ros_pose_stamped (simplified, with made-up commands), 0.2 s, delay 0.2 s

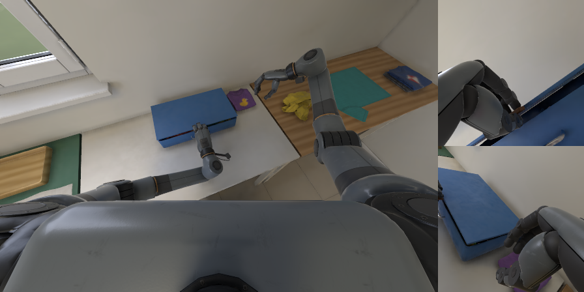R 650 -206 209, -14 25 -96, 55 82 13, 33, tips 17 22 123, 26 71 125, 6 72 125, -15 72 121. L 523 86 102, 80 30 -52, -49 -17 -85, 5, tips 17 -33 124, 24 -55 124, 6 -55 124, -13 -57 120. Base. Head 0 63. Camera 113 -1 715, 45 0 -89, 0 -100 0
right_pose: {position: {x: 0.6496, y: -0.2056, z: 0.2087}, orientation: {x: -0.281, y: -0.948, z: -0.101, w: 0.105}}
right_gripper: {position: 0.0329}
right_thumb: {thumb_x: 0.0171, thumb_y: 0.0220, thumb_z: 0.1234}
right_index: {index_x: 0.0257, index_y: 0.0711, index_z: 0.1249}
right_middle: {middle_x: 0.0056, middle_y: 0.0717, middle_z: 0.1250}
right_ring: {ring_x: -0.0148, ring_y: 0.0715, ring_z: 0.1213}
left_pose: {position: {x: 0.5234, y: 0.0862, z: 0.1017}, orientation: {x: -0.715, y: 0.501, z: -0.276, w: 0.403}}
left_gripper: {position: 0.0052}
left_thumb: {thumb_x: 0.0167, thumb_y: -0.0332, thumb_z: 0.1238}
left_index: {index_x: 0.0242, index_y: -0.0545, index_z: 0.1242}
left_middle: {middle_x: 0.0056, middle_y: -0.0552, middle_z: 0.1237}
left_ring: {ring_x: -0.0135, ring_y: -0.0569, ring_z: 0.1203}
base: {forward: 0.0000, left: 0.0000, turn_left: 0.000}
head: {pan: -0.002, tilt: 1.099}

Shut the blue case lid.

right_pose: {position: {x: 0.6500, y: -0.2052, z: 0.2085}, orientation: {x: -0.281, y: -0.948, z: -0.101, w: 0.105}}
right_gripper: {position: 0.0328}
right_thumb: {thumb_x: 0.0170, thumb_y: 0.0214, thumb_z: 0.1239}
right_index: {index_x: 0.0258, index_y: 0.0718, index_z: 0.1250}
right_middle: {middle_x: 0.0056, middle_y: 0.0725, middle_z: 0.1242}
right_ring: {ring_x: -0.0152, ring_y: 0.0715, ring_z: 0.1212}
left_pose: {position: {x: 0.5231, y: 0.0869, z: 0.0884}, orientation: {x: -0.717, y: 0.502, z: -0.273, w: 0.399}}
left_gripper: {position: 0.0000}
left_thumb: {thumb_x: 0.0181, thumb_y: -0.0449, thumb_z: 0.1198}
left_index: {index_x: 0.0243, index_y: -0.0514, index_z: 0.1229}
left_middle: {middle_x: 0.0056, middle_y: -0.0513, middle_z: 0.1223}
left_ring: {ring_x: -0.0137, ring_y: -0.0571, ring_z: 0.1203}
